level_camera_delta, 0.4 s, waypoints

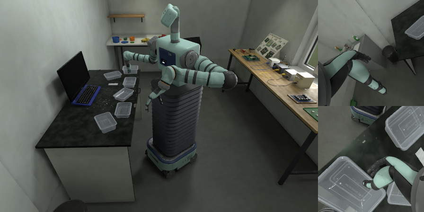R -322 823 1871, -5 68 74, -1 74 -68, 22, tips 12 22 104, 18 57 105, 3 56 105. L -25 578 823, 0 100 0, 80 0 59, 81, tips 13 10 103, 18 -89 104, 3 -90 105. Base. Camera 881, 0 57 82, 100 0 0

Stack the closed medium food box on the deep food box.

R501492488t500500500i500500500m500500500 L500500499499500500500t500500500i500500500m500500500 B500499500
